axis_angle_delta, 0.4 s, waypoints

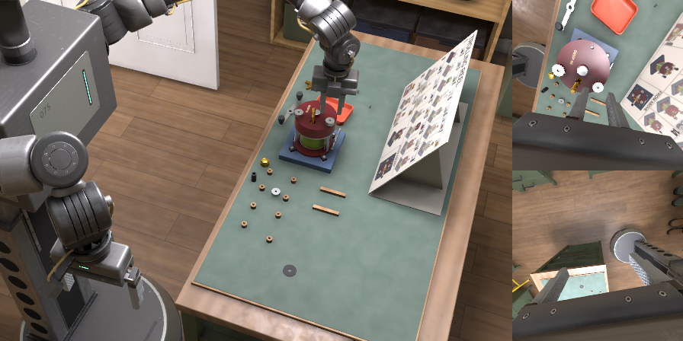R 440 -372 458, 0 0 -100, -99 -10 0, 110. L 594 440 201, 0 0 -100, 97 23 0, 32. Base. Camera 868 -813 1418, -23 61 -76, 93 37 2

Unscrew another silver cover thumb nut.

right position: 0.0 0.1 0.0
left position: 0.0 0.0 -4.1; rotation: -0.27 0.92 0.28 0.1
base: 0.0 0.0 0.0
